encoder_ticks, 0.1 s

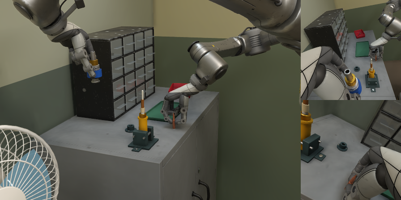R joints 61 40 -68 114 -145 69 -100, 538 13 920, 0 21 -98, 98 22 4, 0, tips 18 41 122, 19 62 124, 7 47 80, -11 44 71. L joints 103 84 -102 94 151 -64 -37, 575 343 1164, -33 -22 -92, -54 84 0, 19, tips 15 -26 134, 16 -74 135, 7 -49 68, -11 -47 60. Torso joints 779. Base. Camera -66 1000 1364, 55 -78 -30, -82 -57 -2
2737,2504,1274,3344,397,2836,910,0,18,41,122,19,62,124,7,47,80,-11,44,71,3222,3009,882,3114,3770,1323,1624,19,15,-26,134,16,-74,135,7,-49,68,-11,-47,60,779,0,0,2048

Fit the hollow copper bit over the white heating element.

2750,2510,1282,3354,414,2846,910,0,18,48,119,21,55,120,7,47,76,-11,44,68,3222,3009,882,3115,3770,1323,1624,4,12,-49,128,20,-51,128,7,-49,68,-11,-46,61,779,0,0,2048
